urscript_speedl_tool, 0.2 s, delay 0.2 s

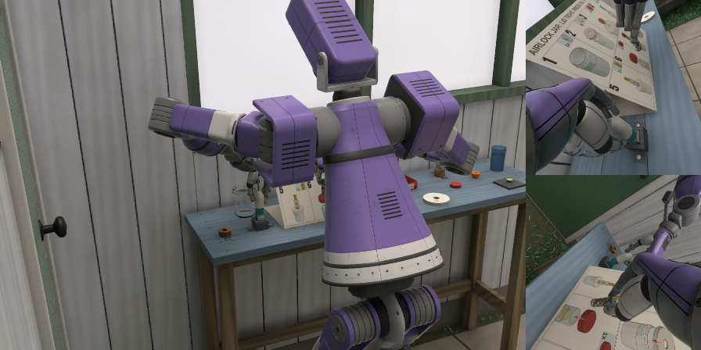R 169 717 1802, -15 90 40, -94 0 -35, 2, tips 15 34 124, 16 58 126, 7 45 62, -10 43 56. L -39 748 1771, 0 100 0, -67 -1 -74, 37, tips 15 -21 124, 24 -72 125, 7 -73 125, -10 -40 66. Base. Camera 863, -1 36 93, 100 3 0

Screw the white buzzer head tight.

speedl(in_tool([0.000, 0.000, 0.000, 0.00, 0.00, 0.00]), a=5) # right
rq_move(255) # right
set_thumb([0.000, 0.000, 0.000]) # right
set_index([0.000, 0.000, 0.000]) # right
set_middle([0.000, 0.000, 0.000]) # right
set_ring([0.000, 0.000, 0.000]) # right
speedl(in_tool([-0.002, 0.001, 0.000, 0.00, 0.00, -0.97]), a=5) # left
rq_move(157) # left
set_thumb([0.000, 0.000, 0.000]) # left
set_index([0.000, 0.000, 0.000]) # left
set_middle([0.000, 0.000, 0.000]) # left
set_ring([0.000, 0.000, 0.000]) # left
set_base([0.000, 0.000, 0.00])
